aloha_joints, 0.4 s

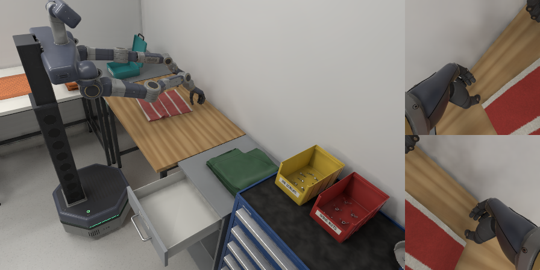R joints 6 76 -79 26 57 -50 22, 758 -134 845, -3 -7 -100, 100 5 -4, 34, tips 15 22 124, 21 71 125, 4 71 125, -12 72 122, -28 73 109. L joints -5 79 -75 5 71 -45 -3, 779 104 850, -1 8 -100, -97 23 3, 34, tips 15 -22 124, 21 -71 125, 4 -71 125, -13 -72 122, -28 -74 109. Torso joints 553. Base. Camera -136 -1441 1857, 46 62 -63, 83 -55 8
[-0.095, 1.383, -1.304, 0.088, 1.246, -0.778, -0.052, 0.35, 0.015, -0.022, 0.124, 0.021, -0.071, 0.125, 0.004, -0.071, 0.125, -0.013, -0.072, 0.122, -0.028, -0.074, 0.109, 0.107, 1.330, -1.378, 0.458, 1.003, -0.873, 0.391, 0.35, 0.015, 0.022, 0.124, 0.021, 0.071, 0.125, 0.004, 0.071, 0.125, -0.012, 0.072, 0.122, -0.028, 0.073, 0.109, 0.553, 0.000, 0.000, 0.000]

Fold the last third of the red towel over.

[-0.101, 1.383, -1.299, 0.073, 1.251, -0.775, -0.065, 0.36, 0.015, -0.023, 0.124, 0.021, -0.071, 0.125, 0.004, -0.071, 0.125, -0.013, -0.072, 0.122, -0.028, -0.073, 0.109, 0.097, 1.330, -1.374, 0.438, 1.010, -0.867, 0.378, 0.35, 0.015, 0.023, 0.124, 0.021, 0.071, 0.125, 0.004, 0.071, 0.125, -0.012, 0.072, 0.122, -0.028, 0.073, 0.109, 0.553, -0.002, 0.000, 0.000]
